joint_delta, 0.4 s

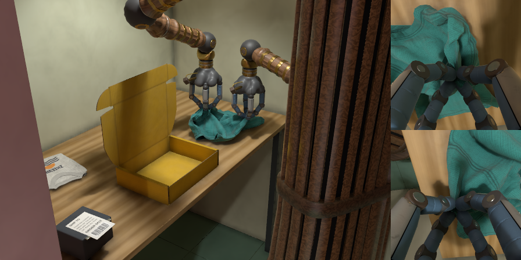R joints 73 -8 -85 103 -8 -102 35, 512 -94 91, 0 0 -100, 91 -41 0, 7, tips 0 -14 175, 13 -1 173, 0 13 173, -13 0 173. L joints 24 66 -112 82 67 -67 -53, 640 35 110, 0 0 -100, 51 86 0, 9, tips 0 15 174, 12 1 173, 0 -13 173, -13 0 173. Torso joints 594. Base. Camera -875 864 829, 80 -41 -43, -46 -89 -1

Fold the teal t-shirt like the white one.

R409454613557460470489493t500516490i476501483m500476483r524500483 L499527506485537501415491t500484490i476499483m500523484r523500484 B500500500
